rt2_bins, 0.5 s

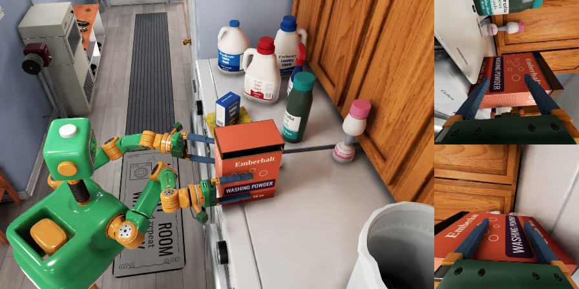R 344 -438 1466, 77 -64 -1, -1 1 -100, 80. L 391 -279 1476, 39 -92 1, 1 2 100, 80. Camera -193 -738 2240, 57 43 -70, 60 -80 -1

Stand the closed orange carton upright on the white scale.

0 128 128 128 128 128 128 1 122 116 122 128 129 131 0
